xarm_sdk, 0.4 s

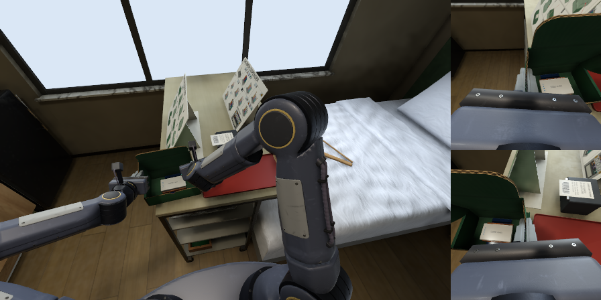R 537 10 141, 76 11 -64, 19 -98 6, 2. L 529 217 142, 86 -7 -51, -12 -99 -6, 2. Base. Head -12 47. Camera 50 -15 727, 67 -14 -73, -21 -98 0
right.set_servo_cartesian([537.3, 9.7, 141.4, 175.0, -50.3, 14.7])
right.set_gripper_position(14)
left.set_servo_cartesian([528.7, 217.0, 141.9, -173.2, -59.4, -12.8])
left.set_gripper_position(16)
base.move(0.0, 0.0, 0.0)
head.move(-12.0, 47.0)

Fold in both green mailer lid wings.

right.set_servo_cartesian([528.2, 19.4, 131.9, 183.7, -57.3, -5.6])
right.set_gripper_position(0)
left.set_servo_cartesian([521.3, 205.4, 131.8, -185.0, -66.4, 10.8])
left.set_gripper_position(0)
base.move(0.0, -0.2, 0.0)
